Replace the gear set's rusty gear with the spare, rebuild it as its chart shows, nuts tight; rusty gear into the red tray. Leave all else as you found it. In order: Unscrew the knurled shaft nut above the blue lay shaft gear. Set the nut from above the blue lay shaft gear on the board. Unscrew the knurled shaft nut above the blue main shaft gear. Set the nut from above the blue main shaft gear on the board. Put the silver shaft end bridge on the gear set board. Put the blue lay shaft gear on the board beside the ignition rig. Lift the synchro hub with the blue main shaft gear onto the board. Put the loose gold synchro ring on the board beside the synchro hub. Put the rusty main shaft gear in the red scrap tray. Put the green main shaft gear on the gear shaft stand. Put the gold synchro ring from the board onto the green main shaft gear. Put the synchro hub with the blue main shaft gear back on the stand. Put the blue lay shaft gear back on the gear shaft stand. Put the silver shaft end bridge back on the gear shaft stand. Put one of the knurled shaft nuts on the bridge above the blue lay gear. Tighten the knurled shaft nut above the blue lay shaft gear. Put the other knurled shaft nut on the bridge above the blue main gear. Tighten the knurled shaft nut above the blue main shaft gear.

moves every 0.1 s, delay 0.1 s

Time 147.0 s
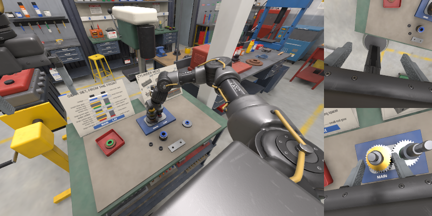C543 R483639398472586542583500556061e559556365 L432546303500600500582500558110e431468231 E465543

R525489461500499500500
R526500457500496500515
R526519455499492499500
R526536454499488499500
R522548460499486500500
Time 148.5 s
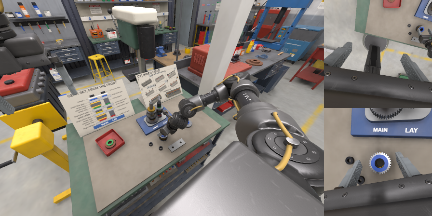C543 R502661366462587533566500575076e583570359 L432545303500600500582500558110e431468231 E465543

R500524500
R500527500
R500526500
R500521500
R500513500
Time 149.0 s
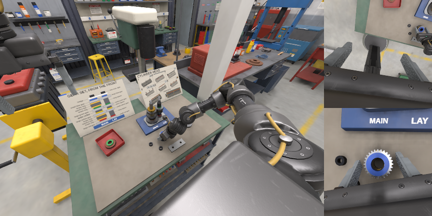C543 R502673366463587533566500575076e581577358 L432545303500600500582500558110e431468231 E465543

R500507499
hold
hold
hold
R500500500500500500460
R500500500500500500460
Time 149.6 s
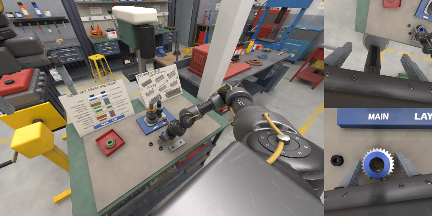C543 R502676366462587533566500575076e581579358 L432545303500600500582500558110e431468231 E465543

R500500500500500500460
R500500500500500500460
R500500500500500500490
R500500500500500500490
R500495500500500500490
R500486500
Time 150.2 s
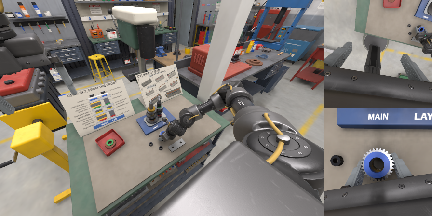C543 R502676366462587533566500575058e581579358 L432545303500600500582500558110e431468231 E465543

R499472501500501500500e502481504
R498459501500502500500e503475505
R496447503501504500500e501469507
R494441508501505500500e495465507
R491440514500505500500e492462508
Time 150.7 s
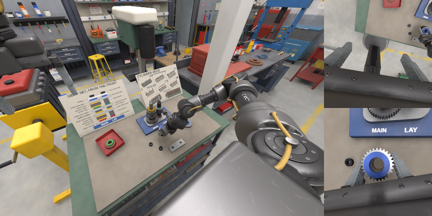C543 R501659367464587534569500573058e582570359 L432545303500600500582500558110e430468231 E465543

R489441517500505500500e488462506
R489442518500506500500e487461506
R489441518501507500500
R488443519501507500500
R486447521501506500500
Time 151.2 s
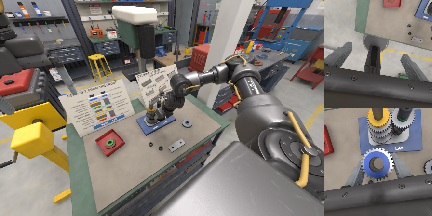C543 R497631375467587538576500565058e577552362 L432546303500600500582500558110e431468230 E465543

R482459527500506500500
R478474535500506500500
R476488539500505500500
R476497540501504501500e474499504
R480502533501503501500e478501503
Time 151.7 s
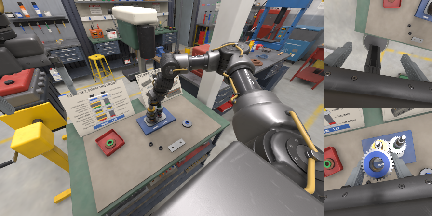C543 R486617392472587540582500558058e567543364 L432546303500600500582500558110e431468231 E465543

R486502524e483501502
R492499512501501500500
R497498504
hold
hold
